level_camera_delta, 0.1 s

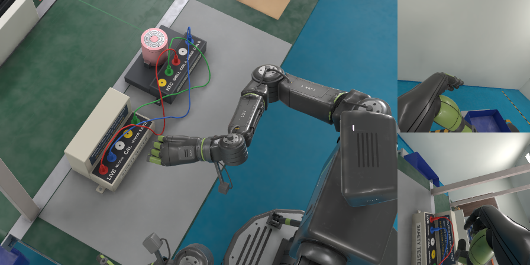R -59 1334 570, -51 72 47, -85 -36 -38, 10, tips 17 29 107, 18 65 108, 7 43 74, -10 41 66, -22 40 59. L -179 1082 177, -80 52 32, 41 8 91, 96, tips 15 12 123, 21 -106 124, 4 -106 125, -13 -107 122, -28 -104 102. Base. Camera 1546, 3 90 43, 100 -3 0

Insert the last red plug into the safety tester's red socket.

done
